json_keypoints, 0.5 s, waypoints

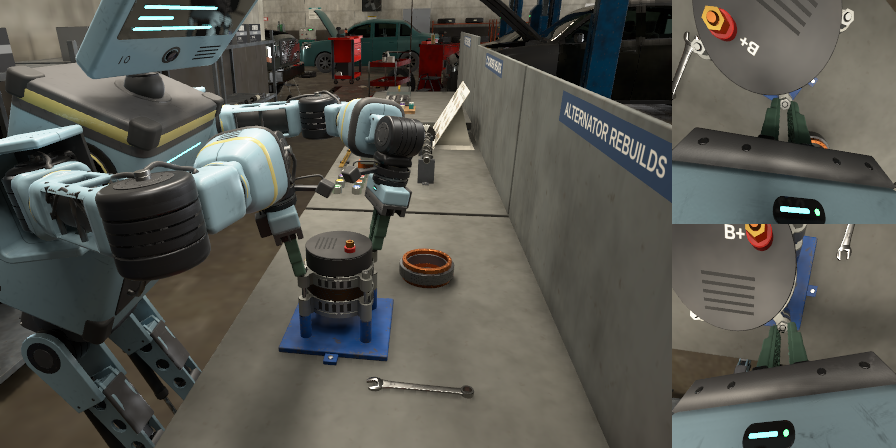R 398 -127 1000, 21 6 -98, 32 -95 1, 12. L 530 -14 1002, -19 -7 -98, -34 94 0, 12. Base. Camera 569 -884 1397, -12 92 -38, 99 12 -2
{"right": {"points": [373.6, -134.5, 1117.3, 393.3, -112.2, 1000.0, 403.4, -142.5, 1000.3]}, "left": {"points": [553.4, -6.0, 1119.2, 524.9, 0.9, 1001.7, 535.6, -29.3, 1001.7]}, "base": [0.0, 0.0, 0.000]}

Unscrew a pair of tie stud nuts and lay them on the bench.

{"right": {"points": [397.8, -155.8, 1117.7, 395.2, -129.3, 1000.2, 414.5, -134.4, 1000.4]}, "left": {"points": [530.3, 14.8, 1119.3, 514.8, -6.5, 1001.8, 534.2, -11.4, 1001.9]}, "base": [0.0, 0.1, 0.000]}
